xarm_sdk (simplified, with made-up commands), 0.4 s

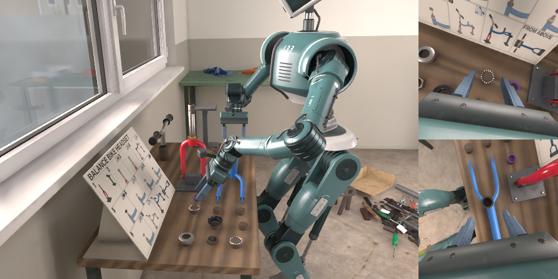R 289 -57 162, 8 33 -94, 97 -25 0, 62. L 461 188 76, 59 -6 -80, -10 -99 0, 57. Base. Camera 562 1264 662, -12 -93 -34, -99 14 -2
right.set_servo_cartesian([289.1, -57.4, 161.9, -179.8, -19.8, 75.8])
right.set_gripper_position(478)
left.set_servo_cartesian([461.1, 188.0, 76.2, -180.0, -36.6, -5.8])
left.set_gripper_position(438)
base.move(0.0, 0.0, 0.0)

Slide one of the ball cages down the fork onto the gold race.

right.set_servo_cartesian([289.1, -57.3, 162.1, -179.8, -19.8, 75.8])
left.set_servo_cartesian([465.0, 187.0, 63.3, -179.9, -36.6, -5.8])
